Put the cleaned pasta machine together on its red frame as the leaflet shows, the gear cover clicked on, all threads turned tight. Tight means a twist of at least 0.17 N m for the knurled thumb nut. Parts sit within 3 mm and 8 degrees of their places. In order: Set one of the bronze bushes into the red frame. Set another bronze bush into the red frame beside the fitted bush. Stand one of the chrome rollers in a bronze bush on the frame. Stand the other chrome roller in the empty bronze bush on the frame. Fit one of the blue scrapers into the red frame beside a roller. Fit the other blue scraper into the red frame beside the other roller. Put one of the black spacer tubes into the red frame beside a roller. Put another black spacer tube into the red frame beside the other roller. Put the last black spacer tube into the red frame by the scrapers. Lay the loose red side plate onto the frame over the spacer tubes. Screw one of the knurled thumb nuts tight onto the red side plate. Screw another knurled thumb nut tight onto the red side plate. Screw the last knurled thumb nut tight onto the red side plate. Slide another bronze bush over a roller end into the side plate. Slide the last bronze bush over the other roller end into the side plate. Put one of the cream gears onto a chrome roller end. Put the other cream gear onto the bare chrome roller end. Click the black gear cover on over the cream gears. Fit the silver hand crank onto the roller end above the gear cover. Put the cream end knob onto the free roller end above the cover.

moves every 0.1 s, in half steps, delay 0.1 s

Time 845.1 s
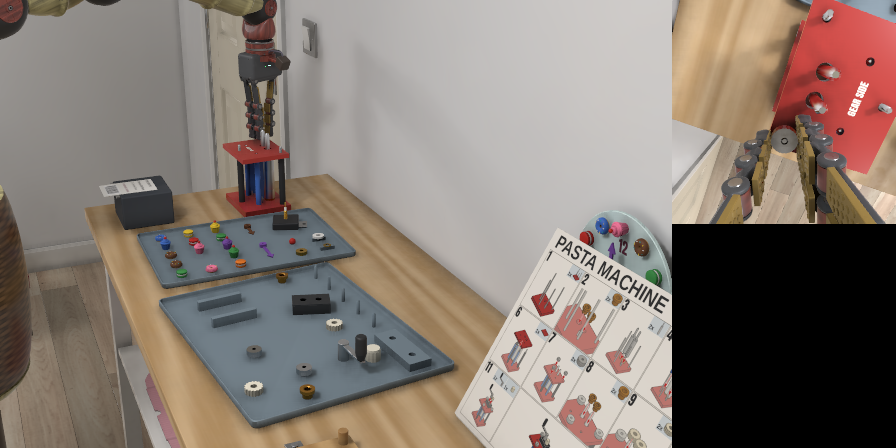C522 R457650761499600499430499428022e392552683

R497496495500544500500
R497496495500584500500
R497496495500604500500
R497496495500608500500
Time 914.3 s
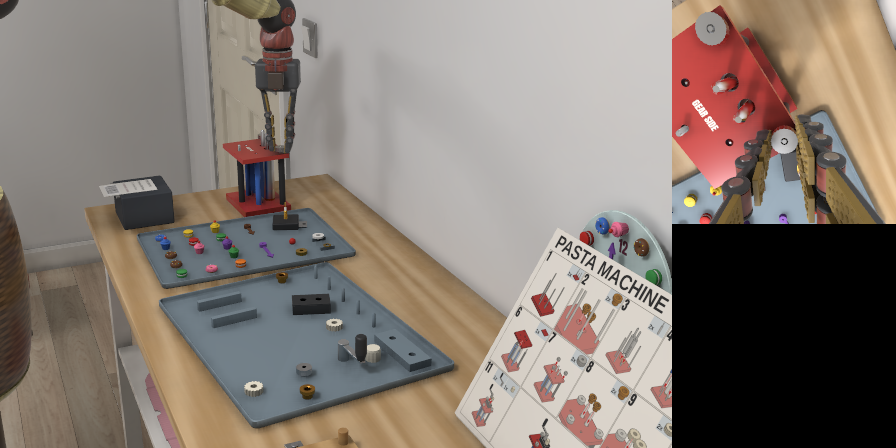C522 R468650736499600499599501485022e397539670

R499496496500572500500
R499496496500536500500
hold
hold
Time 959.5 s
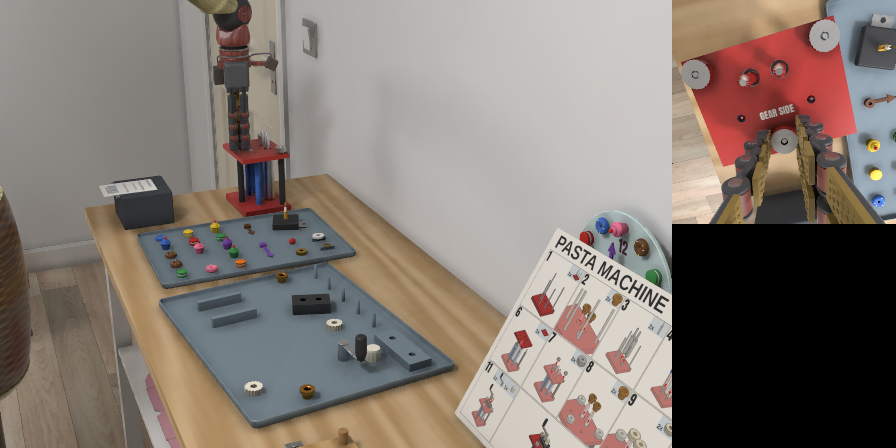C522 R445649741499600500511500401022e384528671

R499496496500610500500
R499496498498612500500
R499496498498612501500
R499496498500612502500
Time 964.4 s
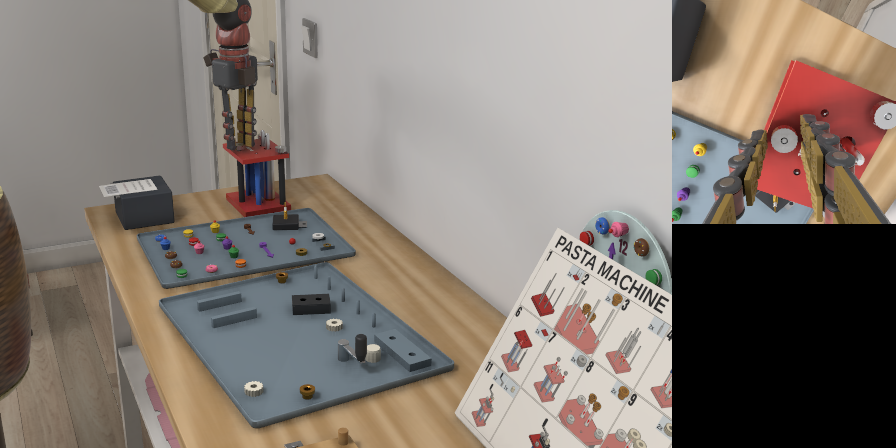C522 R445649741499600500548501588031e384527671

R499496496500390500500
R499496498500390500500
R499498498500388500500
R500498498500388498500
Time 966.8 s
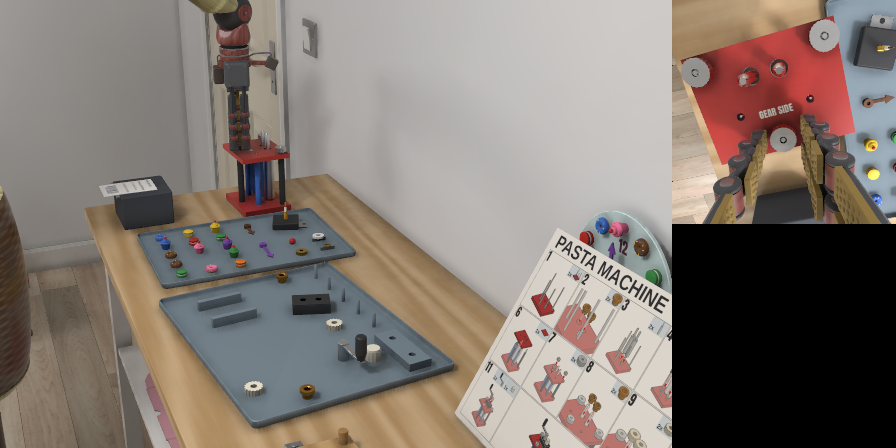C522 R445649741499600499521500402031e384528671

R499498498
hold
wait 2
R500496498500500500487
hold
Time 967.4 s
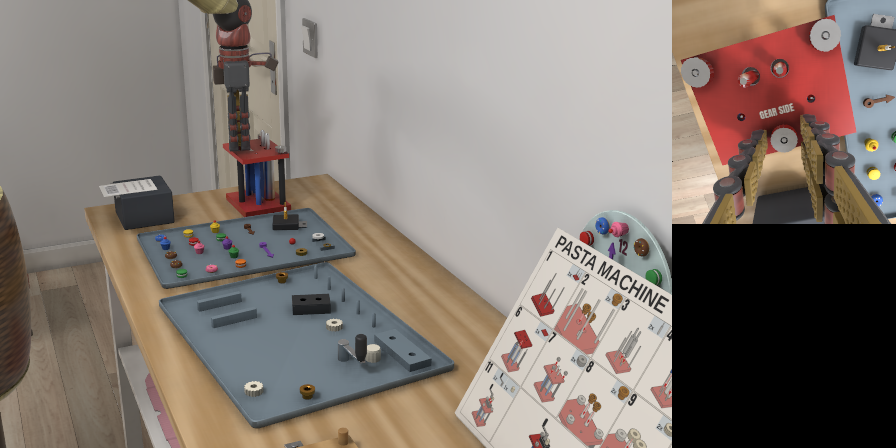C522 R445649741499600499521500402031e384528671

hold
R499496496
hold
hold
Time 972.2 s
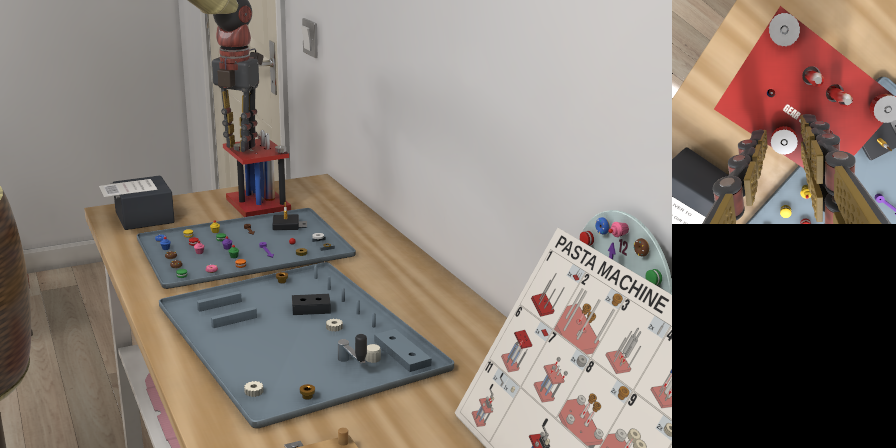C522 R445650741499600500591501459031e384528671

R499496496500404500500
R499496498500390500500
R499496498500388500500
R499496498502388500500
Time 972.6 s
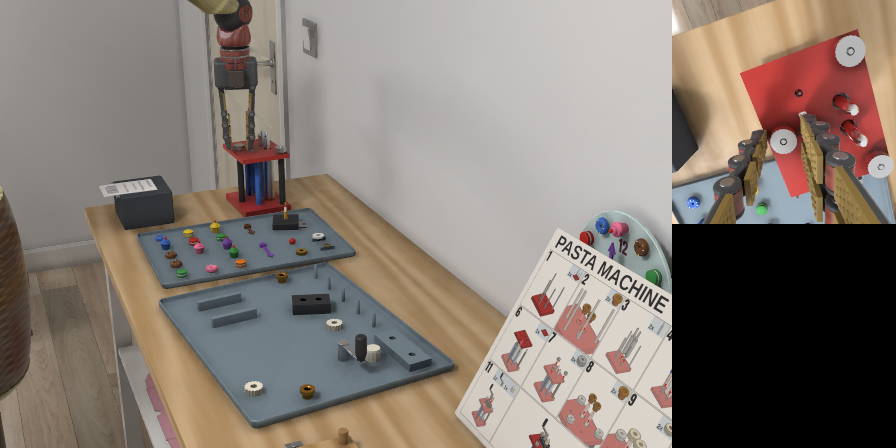C522 R445650741499600499594501533031e384528671

R499496496502388500500
R499496496500388498500
R499496496500388498500
R499496498500390500500
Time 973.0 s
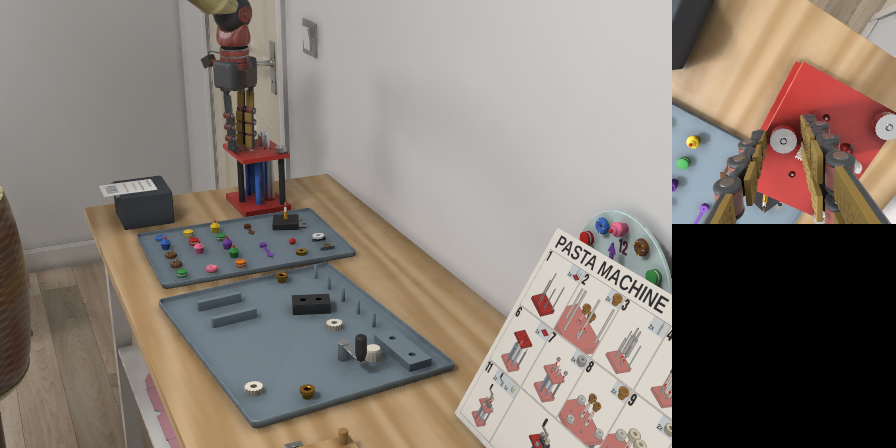C522 R445649741500600500539501592031e384528671

R499498496500390500500
R501498496502388500500
R499496496502388500500
R499494498500388500500
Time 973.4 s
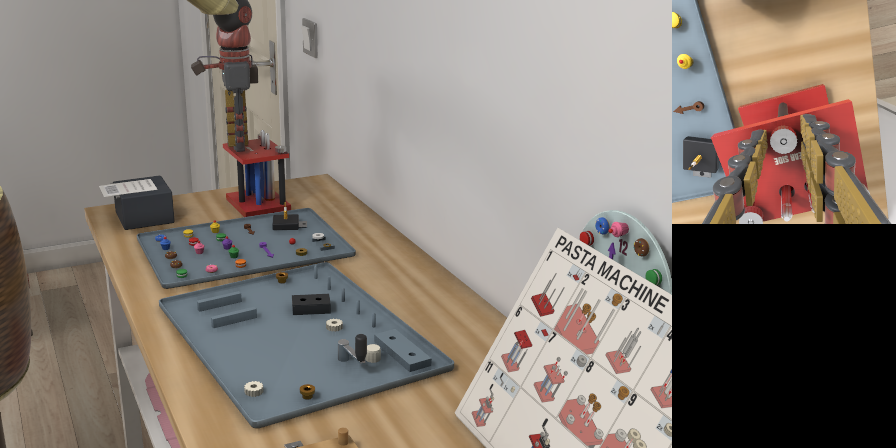C522 R445650741499600500459500591031e385528671

R499496498500388498500
R499498498500388500500
R499496496500388500500
R501496496500388500500
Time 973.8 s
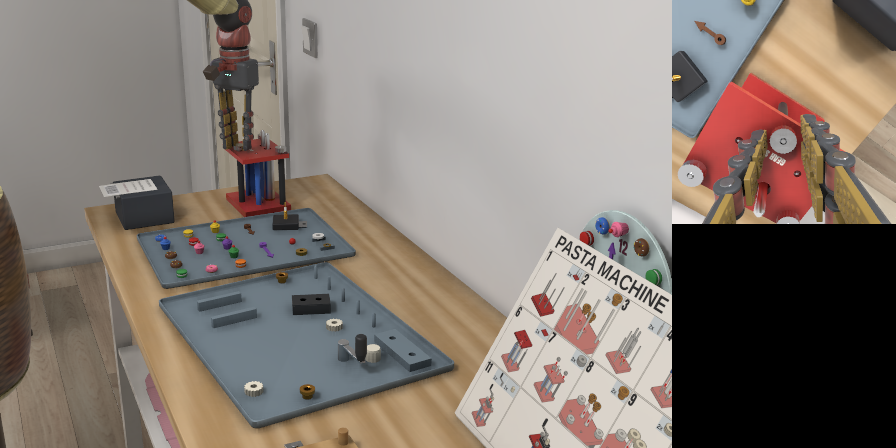C522 R445650741499600499405499531031e385528671

R501496496502388499500
R499496498502388500500
R499494498500390500500
R499496498500390498500
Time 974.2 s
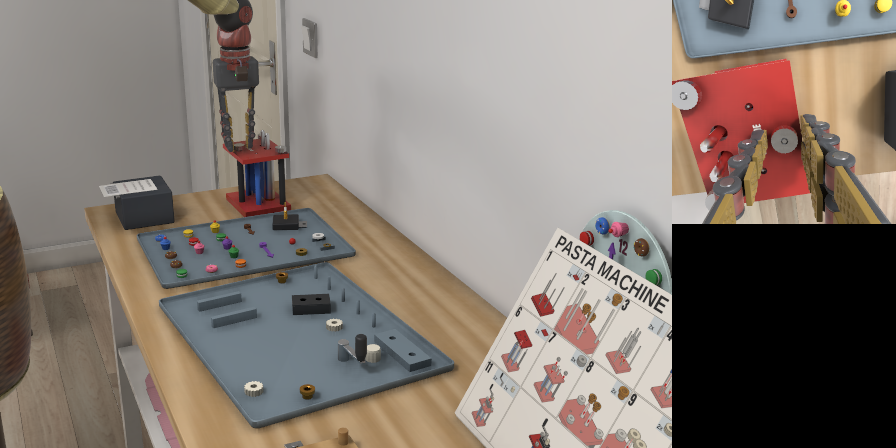C522 R445650741499600499413499451031e385528671

R499496498502388499500
R499496496502388500500
R499496496500388500500
R499498496500388498500
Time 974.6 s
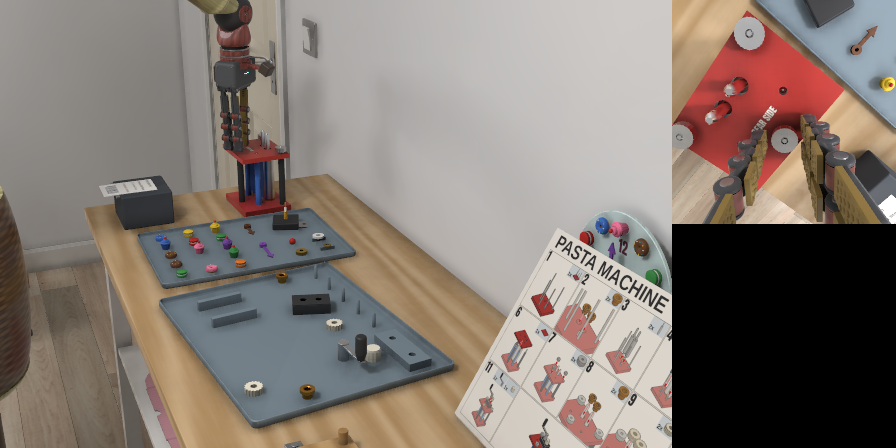C522 R445650741499600500477499403031e385528671

R499496498500406498500
R499496498500448500500
hold
hold
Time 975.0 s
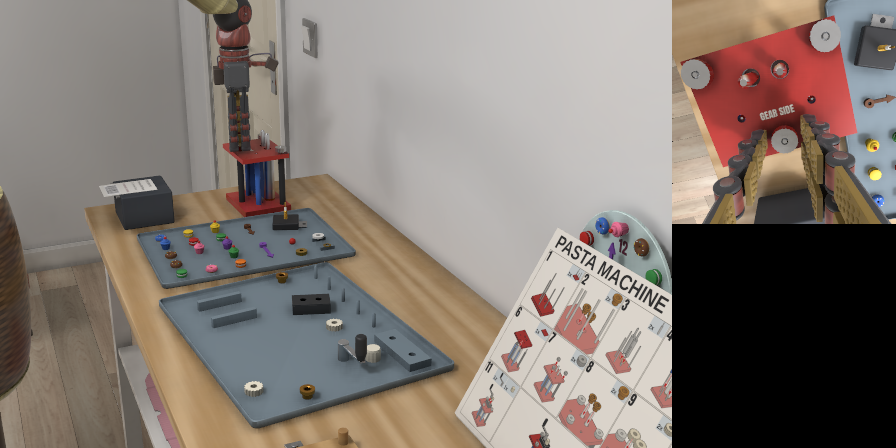C522 R445650741499600499521499402031e384528671

hold
R499496496502500500481
hold
R499496496500500500500
hold
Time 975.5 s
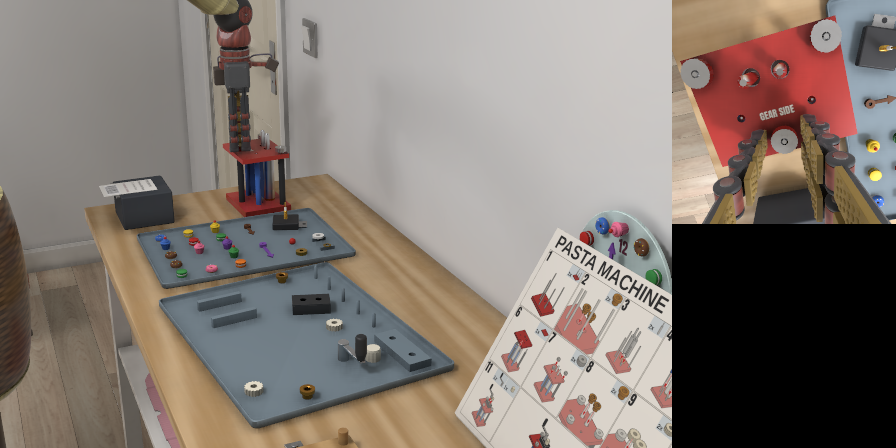C522 R445650741499600500521500402030e385528671

hold
hold
hold
hold
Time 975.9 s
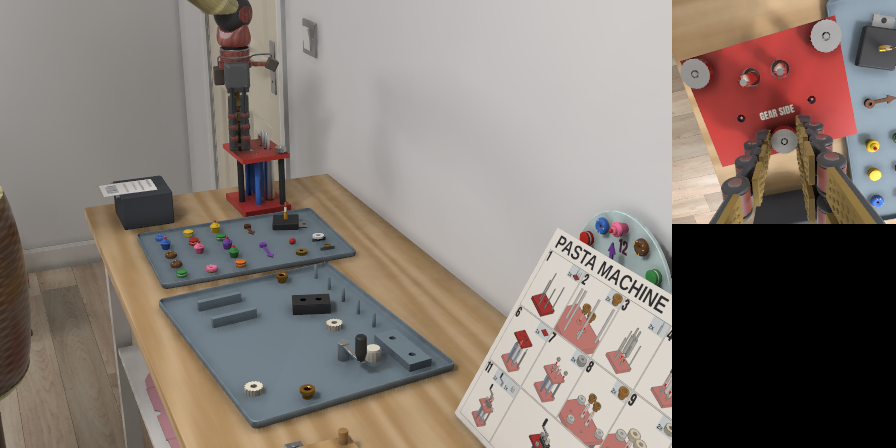C522 R445650741499600500521500402022e385528671

R499496498500516500500
R499496496500554500500
R499496496500588500500
R499496496500600500500
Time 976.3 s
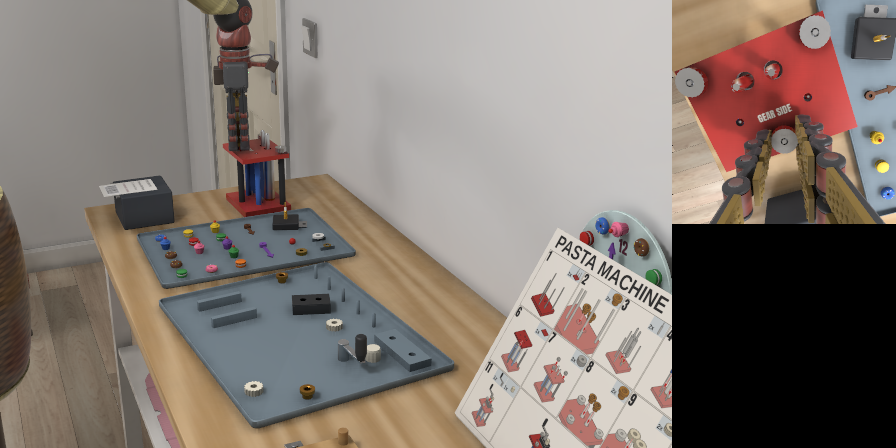C522 R445650741499600500494500400021e384528671

R499496496500602500500
R499496496500602500500
R499496496500604502500
R499496496500604502500
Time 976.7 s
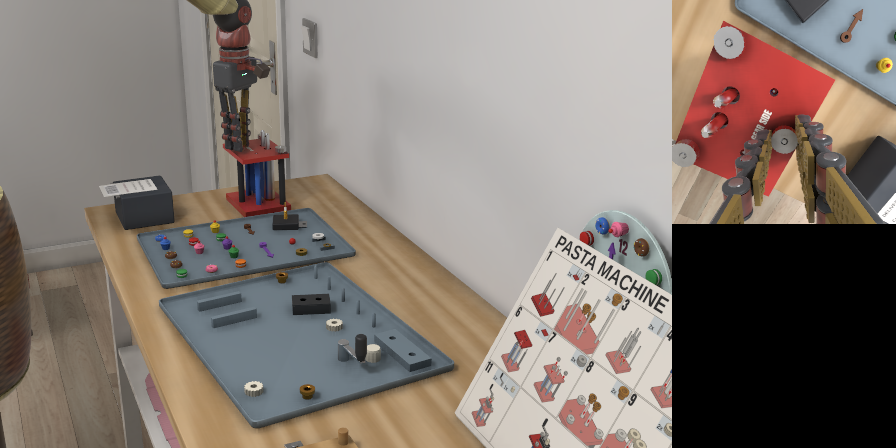C522 R445650741500600500427500431021e384528671

R499496496500602502500
R499496498498602501500
R499496498498602501500
R499496498500602500500
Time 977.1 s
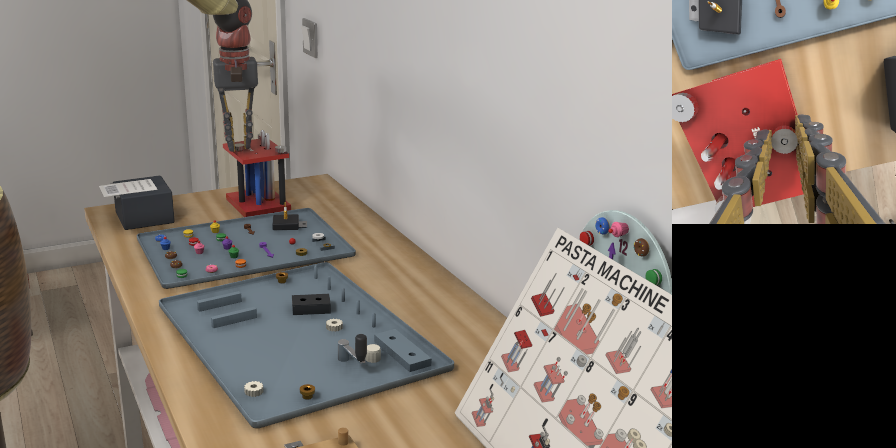C522 R445650741499600499400499501021e384528671

R499496498502604500500
R499496498500604500500
R499496498500602500500
R499496498500602500500
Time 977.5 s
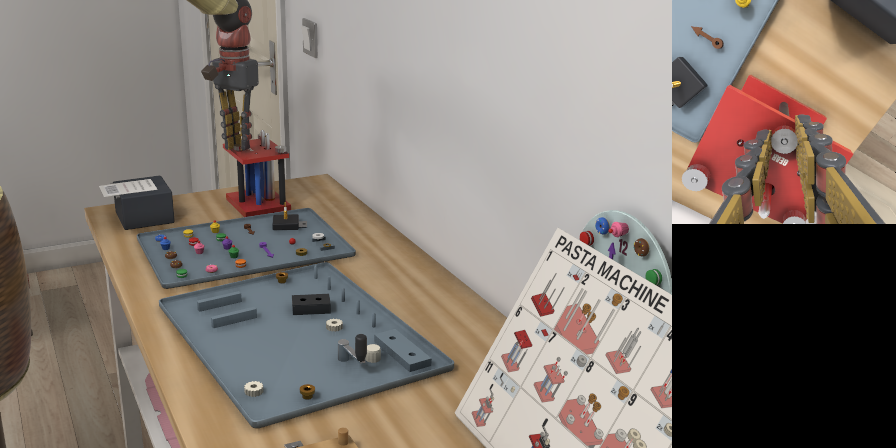C522 R445650741499600499428500570021e384528671

R499494498500602500500
R499494498500602500500
R500494498500604500500
R500494498500604500500
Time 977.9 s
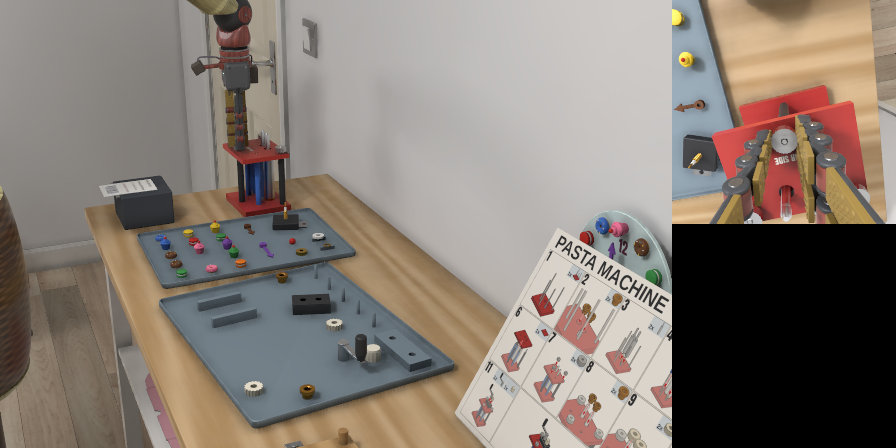C522 R445650741499600499496501600021e384528671

R500494498500602500500
R500494498500602500500
R500494498500596500500
R500494498500578500500
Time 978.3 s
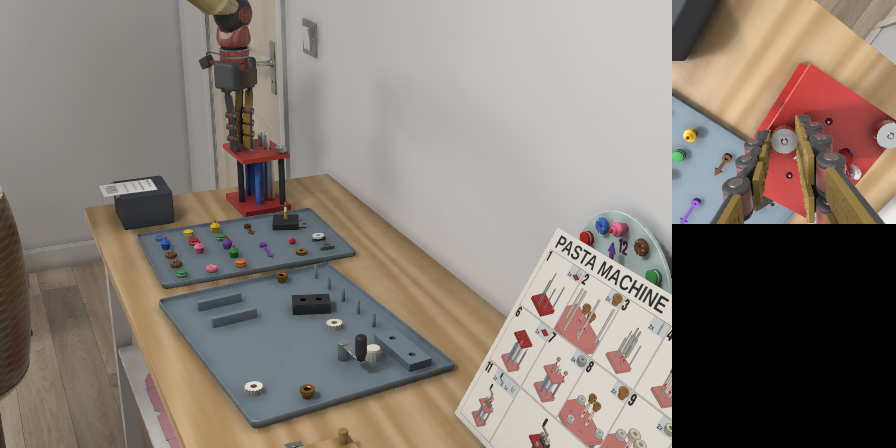C522 R445650741499600500566501576021e384528671

R500494498500560500500
R500494498500554500500
R500494498500554500500
R500494498500554500500
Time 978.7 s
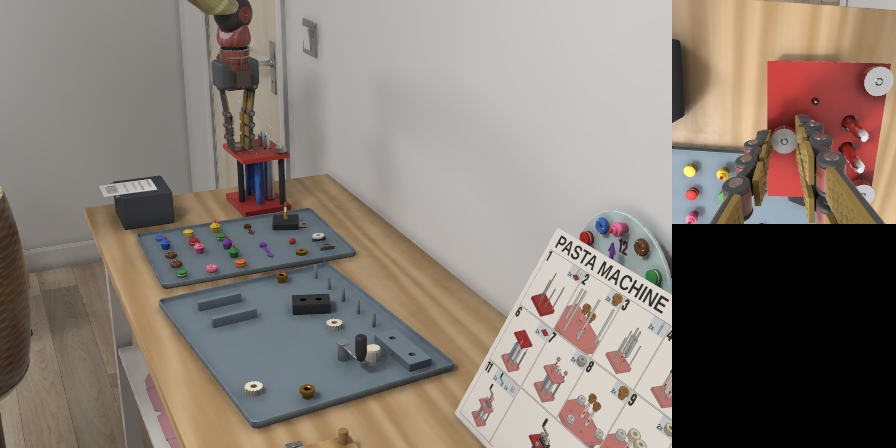C522 R445650741499600499592501539022e385528671

R501494496500550498500
R501494496500536498500
R501494496500524500500
R499494496500520500500
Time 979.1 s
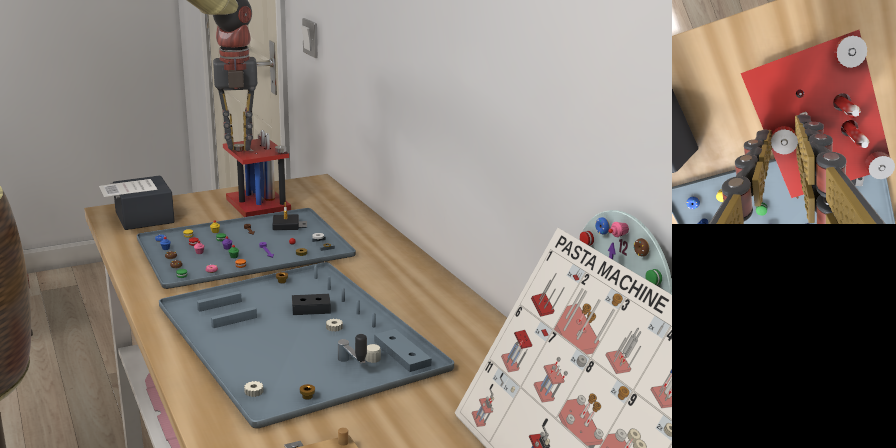C522 R445650741499600499600501510022e385528671

R499494496500520500500
R499494496500520498500
R501494496500516500500
hold
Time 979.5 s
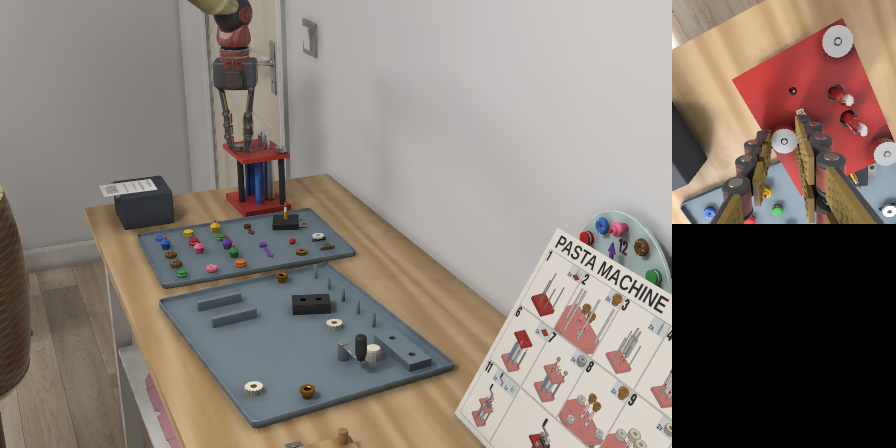C522 R445650741499600499600501497021e384528671

hold
R501496496502502499513
hold
hold
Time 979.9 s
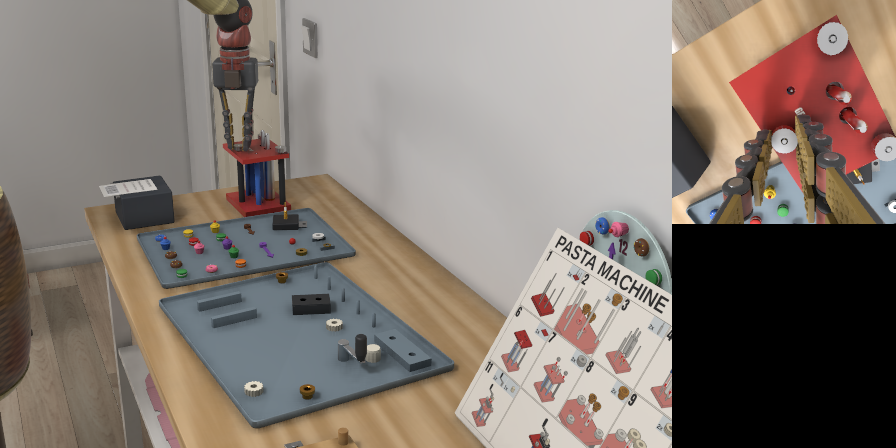C522 R445650741499600500600501493021e384528671

hold
hold
R499496498
hold
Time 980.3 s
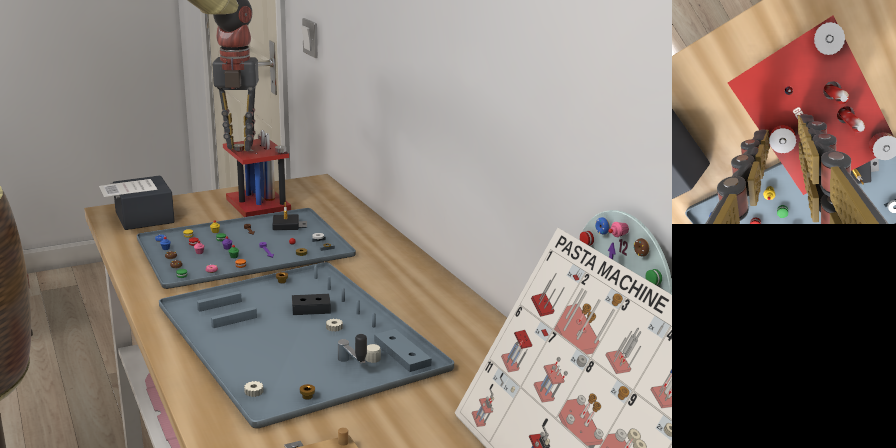C522 R446650741499600500600501493034e384528671

hold
R499496496
R499484496
R499470496
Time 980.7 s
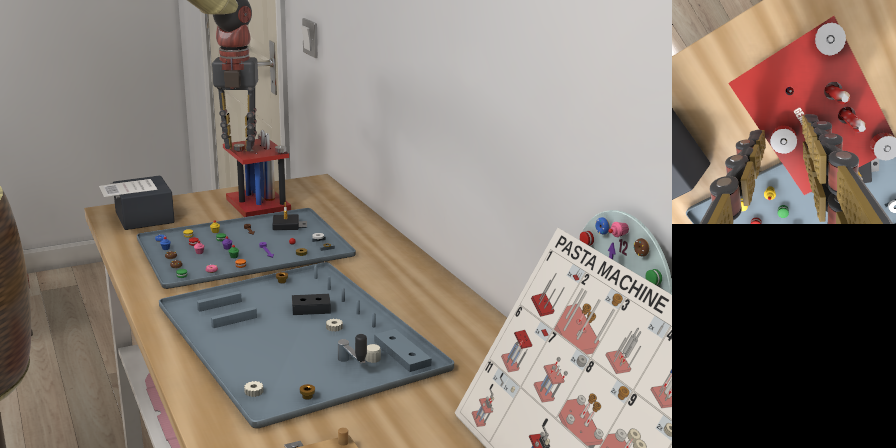C522 R445649741499600500600501493035e384527671

R500458494
R500458490
R506466475500498500500
R511480457500496500500
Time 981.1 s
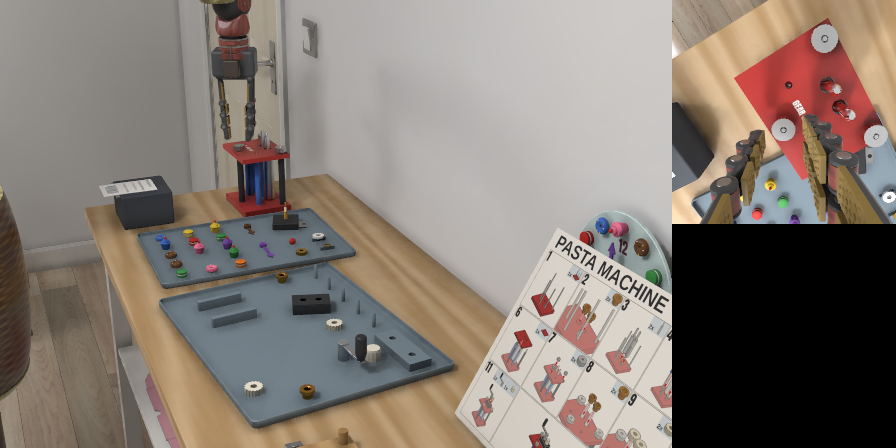C522 R446642740500600500600500493035e383522668

R516492434500494502500
R521496417500492500500
R524502403500492500500
R526504397498492500500
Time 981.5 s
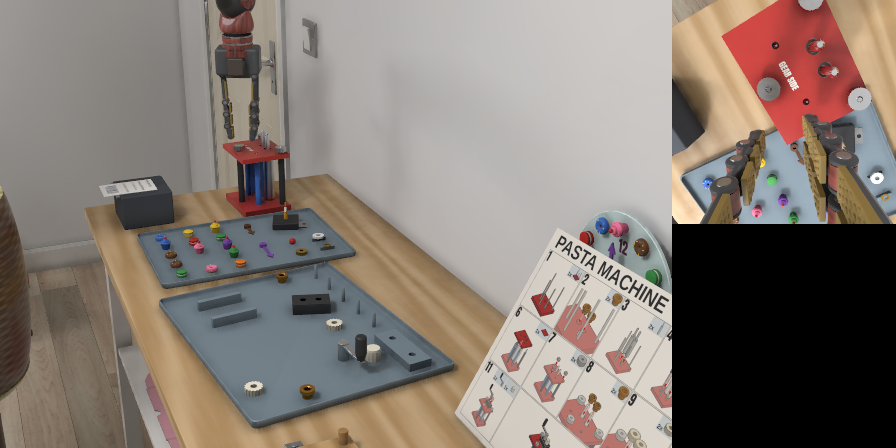C522 R450641725499600500600501498035e384517659

R526508395498492500500
R526510395500490500500
R526512395500490500500
R526514395498492500500
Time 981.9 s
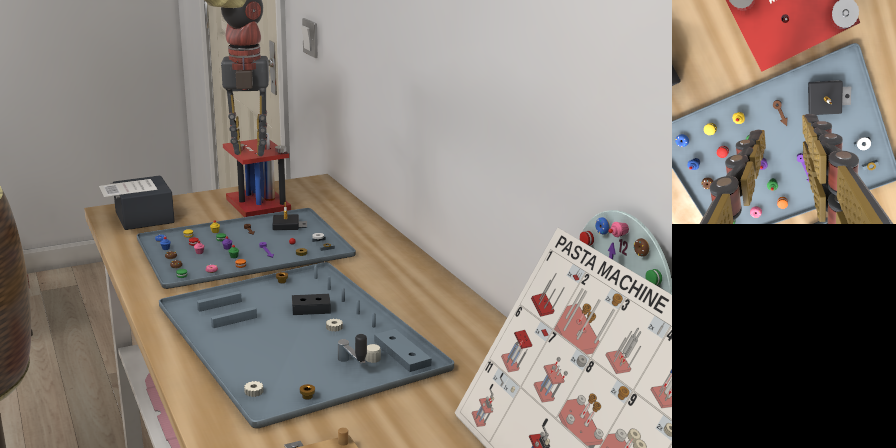C522 R455643703499600501600501505035e387512649

R526518395498492500500
R526520397498492500500
R526522397498492500500
R528522398500490498500
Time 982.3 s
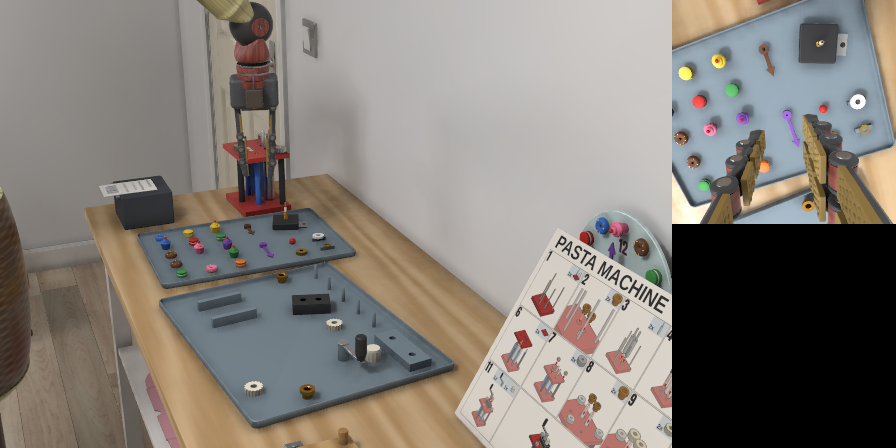C522 R461648681499600500599501511035e391512639

R526526397500490498500
R525528399498492500500
R523536401498492500500
R524540405498492500500
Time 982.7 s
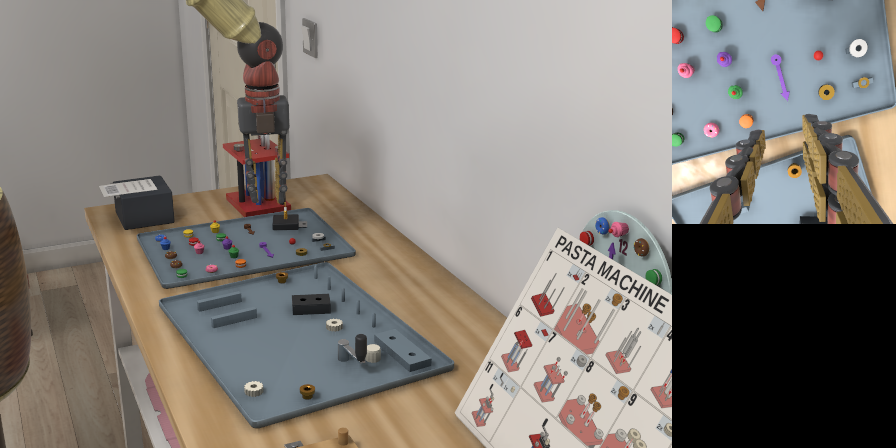C522 R467654660499600501598501518035e396513629

R521544415498494500500
R518548426499494498500
R511554447
R506552468499496498500
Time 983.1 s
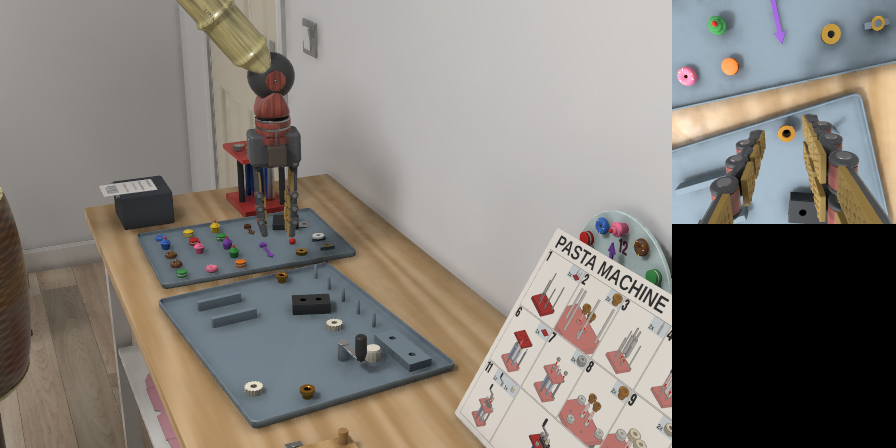C522 R472665642499600501597500523035e403520622

R501542486
R499530498
R498516501
hold
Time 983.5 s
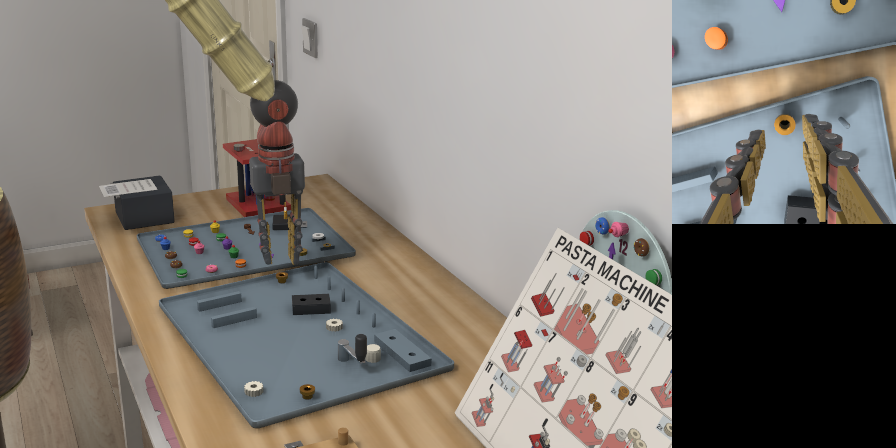C522 R473674639500600500597500524035e406524622

hold
hold
hold
hold
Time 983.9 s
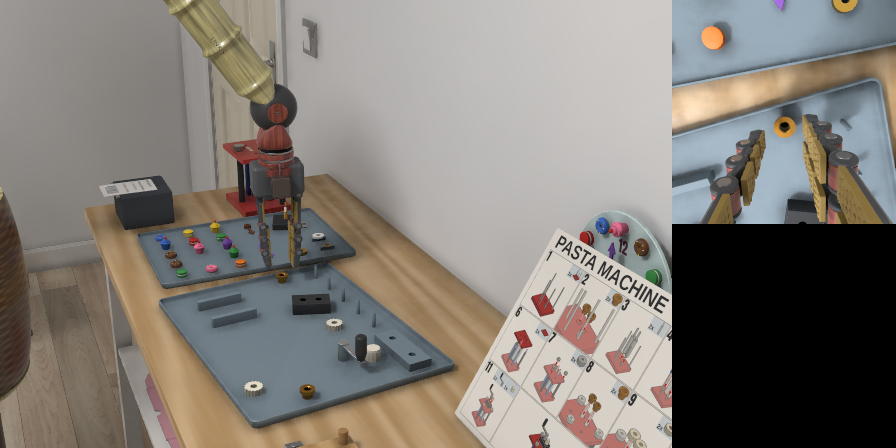C522 R473675639500600500597500524035e406524622

R496496501
R495496505
hold
hold
hold
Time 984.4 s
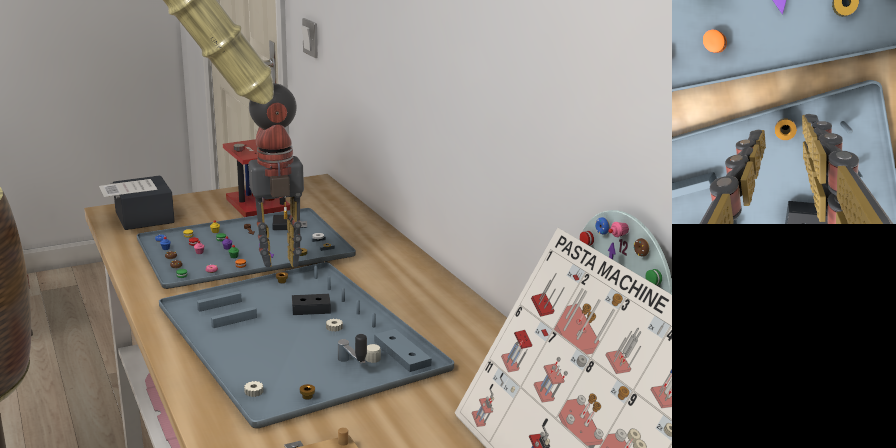C522 R472674640500600500597500524035e406524623

R498506500
R500514498
R500522500
R500522500
R498518500
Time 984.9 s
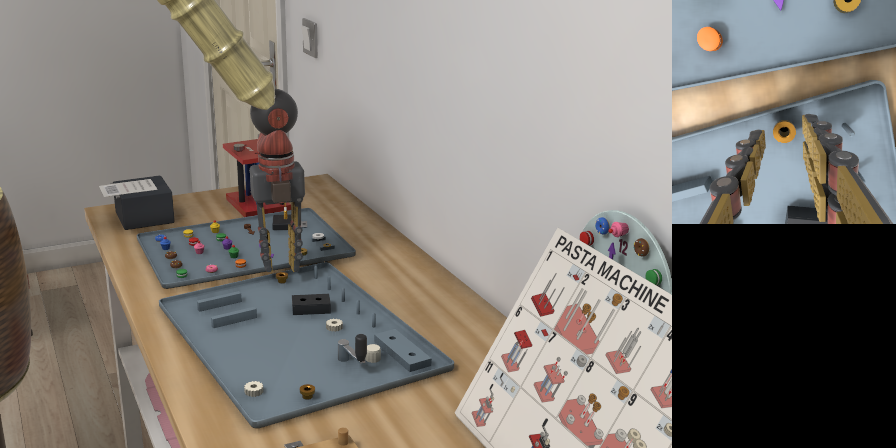C522 R473679640500600500597500524035e408528623

R498510500
R496504501
hold
hold
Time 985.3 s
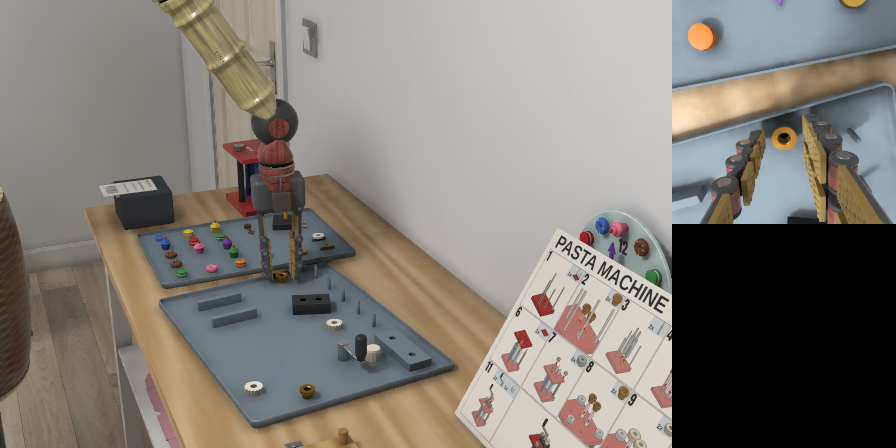C522 R473681640500600500597500524035e409529623

hold
R498496500500500500483
hold
hold
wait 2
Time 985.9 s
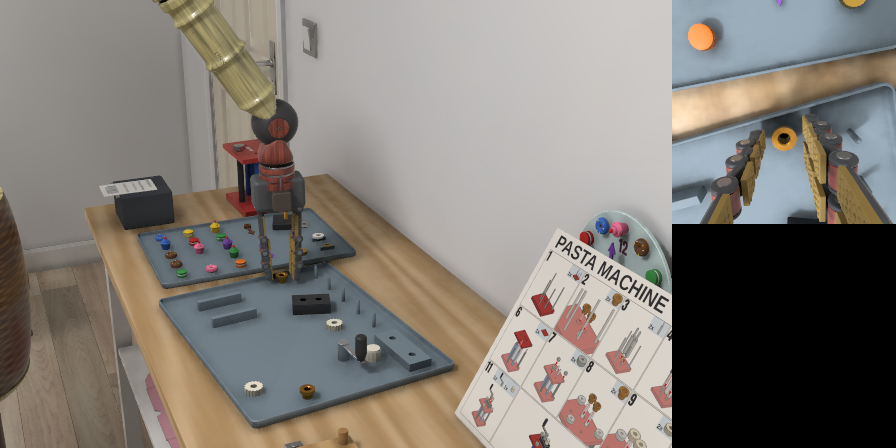C522 R473681640500600500597500524031e409529623

hold
hold
hold
R498488501
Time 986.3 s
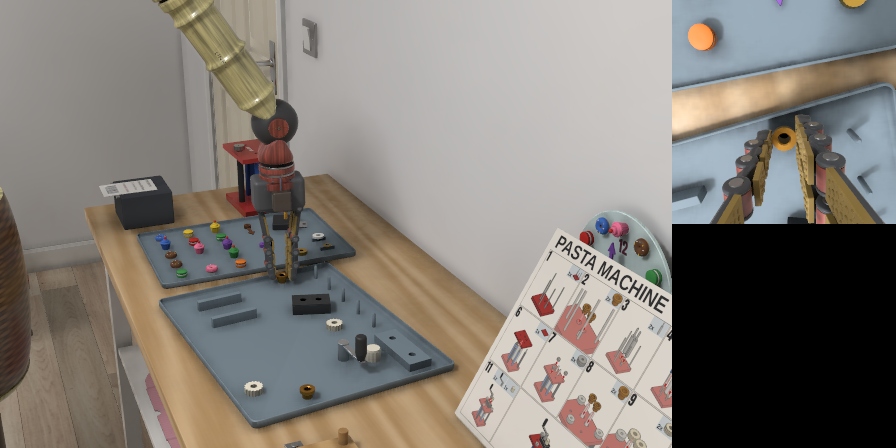C522 R473681640500600500597500524021e409529623

R498472501
R496454507
R494438517
R493426535500498500500
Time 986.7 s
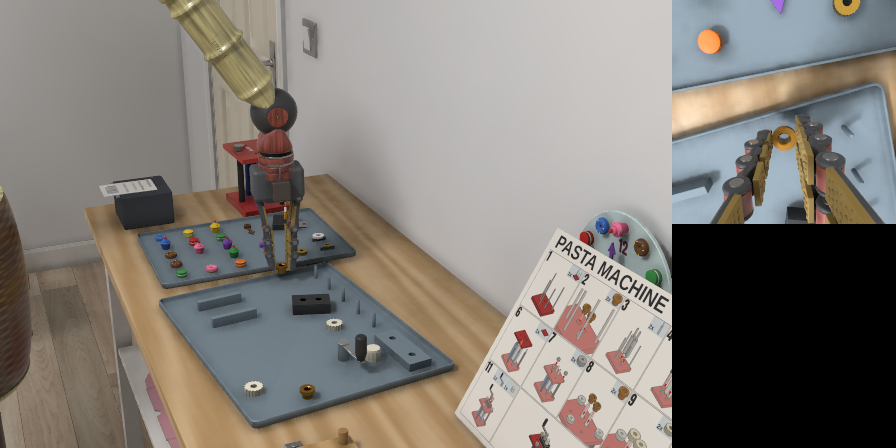C522 R473673641501600500597499524021e405523623

R490420555500496502500
R488420573500496502500
R487426585500496502500
R485436591502494500500
